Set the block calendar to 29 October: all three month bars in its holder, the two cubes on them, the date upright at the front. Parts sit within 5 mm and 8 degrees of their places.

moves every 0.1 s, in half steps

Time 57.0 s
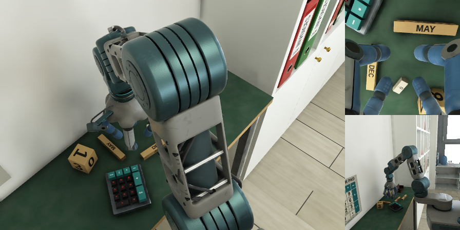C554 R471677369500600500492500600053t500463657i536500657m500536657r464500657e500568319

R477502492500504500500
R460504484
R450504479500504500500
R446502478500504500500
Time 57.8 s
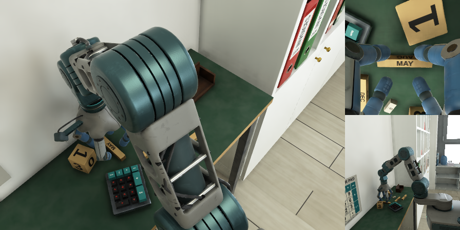C554 R456678362500600500497500600053t500463657i536500657m500536657r464500657e492570317

R498500499500502500500
hold
R500500500
hold
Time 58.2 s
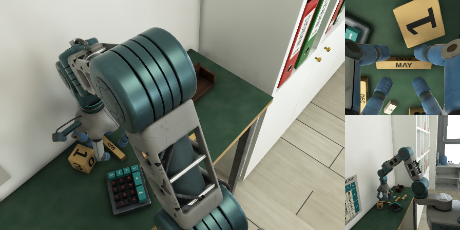C554 R455678362500600500498500600053t500463657i536500657m500536657r464500657e492570317

R500504506t500504500i495500500m500495500r505500500
R499512513
R498518515t500505500i495500500m500495500r505500500
R498522513t500504500i495500500m500495500r505500500
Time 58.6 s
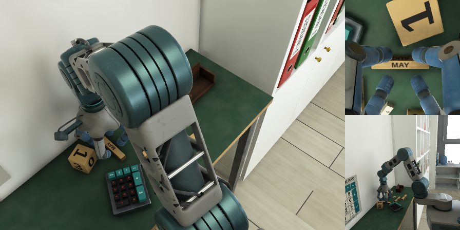C554 R455681365500600500498500600044t500468657i531500657m500531657r469500657e491571319

R498522509t500504500i495500500m500495500r505500500
R499518504t500505500i495500500m500495500r505500500
R500510500t500504500i495500500m500495500r505500500
R500508500t500505500i495500500m500495500r505500500
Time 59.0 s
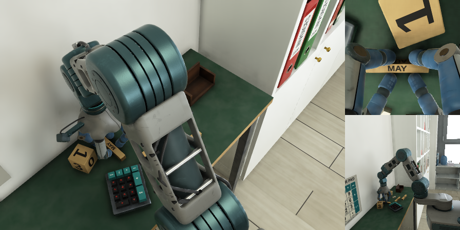C554 R455684366500600500498500600032t500474657i525500657m500525657r475500657e489573322

Rt500505500i495500500m500495500r505500500
R500502500t500505500i495500500m500495500r505500500
Rt500501500i499500500m500499500r501500500
Rt500503498i494500497m500494497r506500497
R500494500t500506496i489500494m500489494r511500494
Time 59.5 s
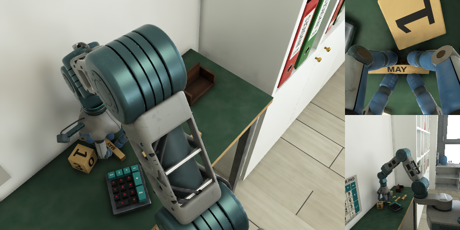C554 R455685366500600500498500600027t500477657i523500658m500523658r478500658e489573322

R500482500t500508496i486500493m500486493r514500493
R502466501501504502500
R509450504503512503500r511500495
R531444514506522505500
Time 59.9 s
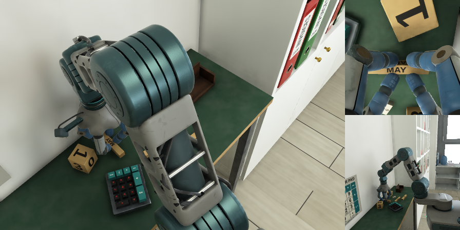C554 R456678366499600501502499600023t500479656i521500657m500521657r480500656e492571319

R558448529507534509500
R583462543508546512500
R597476547508552514500
R601488548508554514500
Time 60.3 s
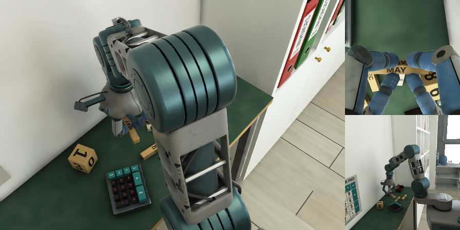C554 R471669374492599508533495594022t500479656i521500657m500521657r481500656e504566314

R602494550507554517500
R602496552506554519500
R602498550506554519500
R602500550504554520500
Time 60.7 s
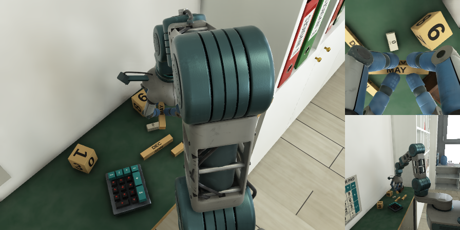C554 R493668384484597518568497573022t500480656i521500657m500521657r481500656e514565314

R602502550502552522500
R602500550501552525500
R602500550501552525500t500504499m501487494r508501497
R597502549500550527500
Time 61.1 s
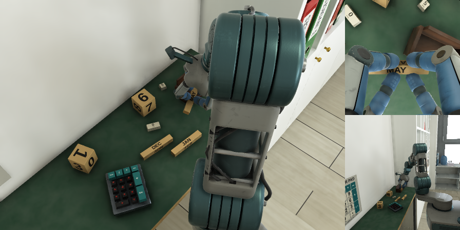C554 R514668395476593527590511542021t500481655i521500657m500521657r482500655e524565320

R590508547500550527500i487501494m501488494r507501497
R566520541500546527500t500504498i487501494m501488494r507501496
R527536530499540525500i487501494m502488494r507501496
R501540518497530520500i487501494m502488494r508501496
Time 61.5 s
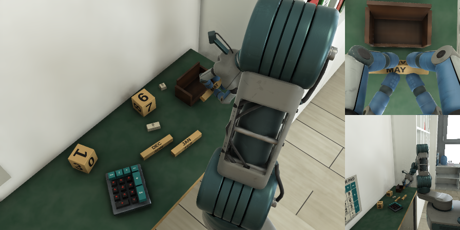C554 R528673404469588535595530510022t500479656i521500657m500521656r481500656e535568330

R492530509497520511500i487501494m502488494r508501496
R494516502500510506500i487501494m502488494r509501496
R498508499501504502500i487501494m502488494r509501496
R500502500i487501494m502488494r509501496
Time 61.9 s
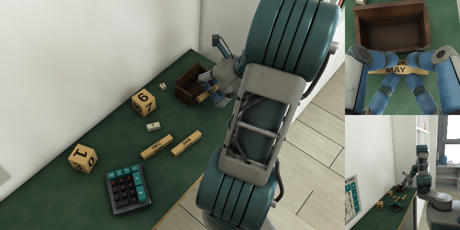C554 R527677405467587537594535501023t500478656i521500657m500520656r480500656e537569334

Ri487501494m502488494r509501496
Ri487501494m502488494r509501496
R498500501i487501494m502488494r509501496
R493504506500498500500i487501494m502488494r509501496
R491508513500496500500i487501494m502488494r509501496
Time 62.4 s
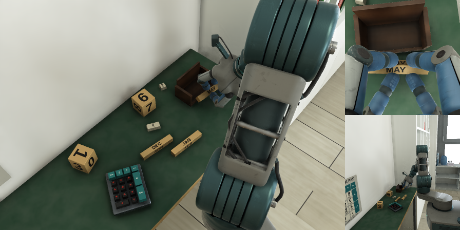C554 R526677405467587537594535501023t500478656i521500657m500520656r480500656e536570334

R489508513500496500500i487501494m502488494r509501496
R490506509i487501494m502488494r509501496
R487504506i487501494m502488494r509501496
R487506504i487501494m502488495r509501496
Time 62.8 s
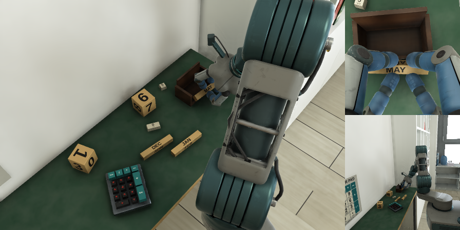C554 R524679408466587537594535503023t500478656i521500657m500520656r480500656e536571337

R487506506500494500500i487501494m502488495r509501496
R488506510500488500500i487501494m502488495r509501496
R490506515500486500500i487501494m502488494r509501496
R487506514500486500500i487501494m502488494r509501496
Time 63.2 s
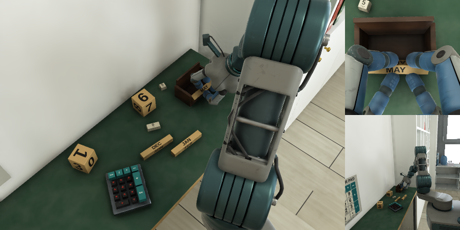C554 R521680410464587534593535509023t500478656i521500657m500521657r480500656e537572340

R491504511i487501494m502488494r509501496
R493506506i487501494m502488494r509501496
R497504503i487501494m502488494r509501496
R499504502m502488494
